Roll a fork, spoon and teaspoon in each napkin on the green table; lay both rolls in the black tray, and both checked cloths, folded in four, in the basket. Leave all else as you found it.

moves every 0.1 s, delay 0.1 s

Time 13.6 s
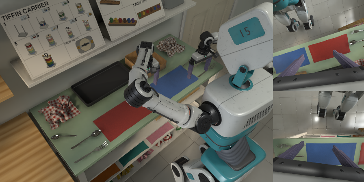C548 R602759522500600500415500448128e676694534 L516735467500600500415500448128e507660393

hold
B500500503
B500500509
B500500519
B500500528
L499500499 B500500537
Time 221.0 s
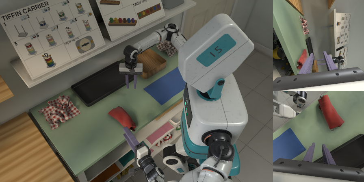C548 R498764498500600500400500502032e555698546 L491752412449501586500400501044e541714291

L496516510491507493500e493497505
L494518508489507492500e493495504
L493519506487507491500e491494507
L492520504485506491500e489491508
L490519499484505490500e490490509
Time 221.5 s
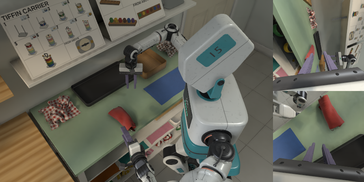C548 R498764498500600500400500502032e555698546 L488761417462523590488403520044e537712294

L489519494483504489500e490488507
L488518488481502488500e490488508
L488516483480500487500e489487509
L488515476479498488500e491486508
L490511471478497488500e491485509
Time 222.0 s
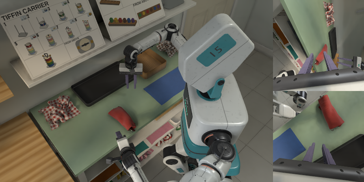C548 R498764498500600500400500502032e555698546 L482771413476558577471420552044e531706298

L491509465478495488500e492484509
L492505461478494488500e493486508
L495501458478493489500e494486508
L497496458479492490500e495486507
L499494458480491491500e496486507
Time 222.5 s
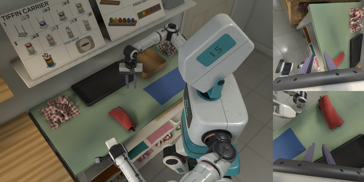C548 R498764498500600500400500502032e555698546 L477775394487588545450454574044e527698303

L500490461481492492500e496487507
L501488464483492493500e497489506
L502486468486492494500e498490505
L503487473488494495500e498491505
L503488478490495496500e498494504
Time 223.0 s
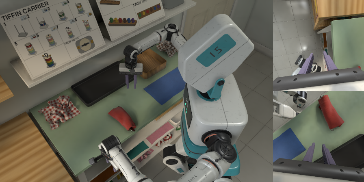C548 R498764498500600500400500502032e555698546 L477769373495599513434487574044e526692305

L502490484492496497500
L501493489495497498500
L501497495497499499500
hold
hold
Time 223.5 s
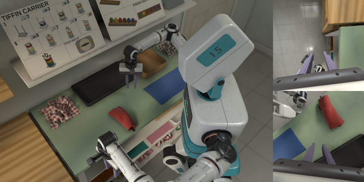C548 R498764498500600500400500502032e555698546 L478764365500600500429500570044e525689307

hold
B500500496
B500500487
L500500500 B500500475
B500500464
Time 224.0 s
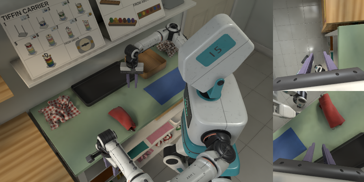C548 R500764500500600500400500505032e557698547 L477764368500600500431500572044e524689308

L500500501 B500500455
R501500501 B500500446
B500500438
B500500432
L500500501 B500500428
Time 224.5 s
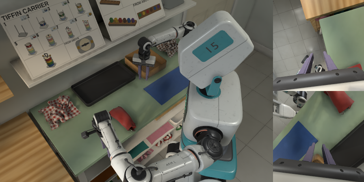C548 R519764518500600500403500525032e583698552 L470764394500600500447500585044e505689324

B500500425
B500500423
B500500422
B500500424
B500500428
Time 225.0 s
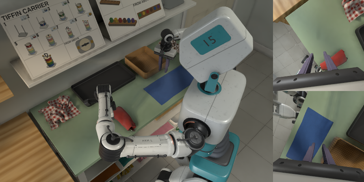C548 R553764537500600500415500552032e623698551 L469764432500600500473500596044e483689355

B500500433
B500500439
B500500447
L500500499 B500500455
B500500465
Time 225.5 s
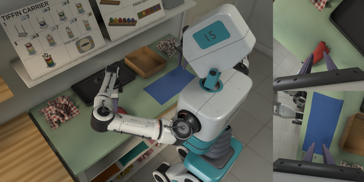C548 R582764544500600500429500570032e655698540 L477764462500600500497500600044e472689385

R499500500 L499500499 B500500476
B500500487
R499500500 L499500499
hold
hold
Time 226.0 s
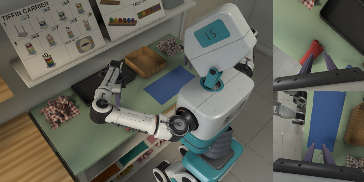C548 R590764545500600500434500575032e665698536 L480764469500600500503500600044e469689395

R500500500
hold
hold
R501501505
R503503511
R506505520500499500500
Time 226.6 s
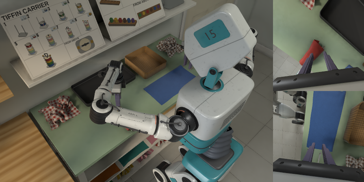C548 R591764546500600500434500575032e665698536 L480764469500600500503500600044e469689395

R507507528500498500500
R509509536500498500500
R511511541500498500500
R511512543501498500500
R511512543501498500500
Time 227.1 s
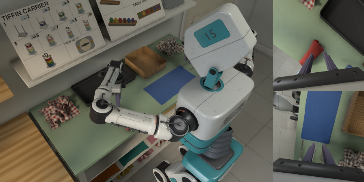C548 R596769564500600499431501573032e665700536 L480764469500600500503500600044e469689395

R510513538501498500500
R508515532501498500500
R505518523
R503520515
R502520507
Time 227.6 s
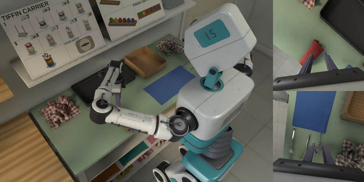C548 R600778582500600499429500571032e661703538 L480764469500600500503500600044e469689395

R501517502e498501500
R500512500
R499507500
R500505500
hold
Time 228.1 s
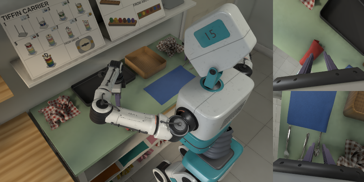C548 R600785583500600500429500571032e659704538 L480764469500600500503500600044e469689395

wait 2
R499501499500500500497
R499503499500501500500
R499506499500503500500
R499507499500504500500
R499506499500504500497
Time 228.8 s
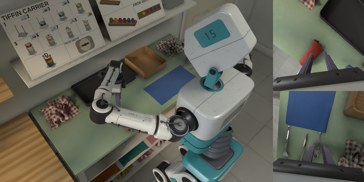C548 R600787583500600500431500572029e659705538 L480764469500600500503500600044e469689395

R499504500
R500502500500501500497
hold
R500500500500500500497
hold
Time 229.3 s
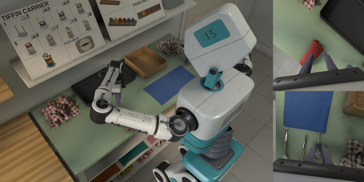C548 R600788582500600500434500575023e659705538 L480764469500600500503500600044e469689395

R500500500500500500493
R500500500
R500500500500500500496
hold
R500500500500500500497
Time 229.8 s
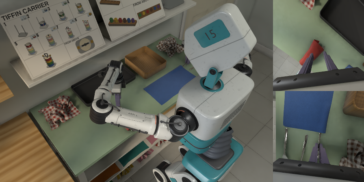C548 R600788582500600500434500575007e658705538 L480764469500600500503500600044e469689395

hold
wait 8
R501500501
R503500503
R506499505
R507498506
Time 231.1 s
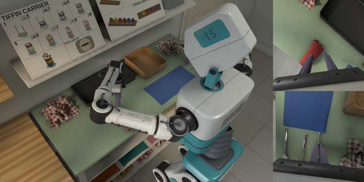C548 R600789583500600500434500575005e659705538 L480764469500600500503500600044e469689395

R507494506
R507489504
R506482501500499500500
R503479497500498500500
R500481492500494500500
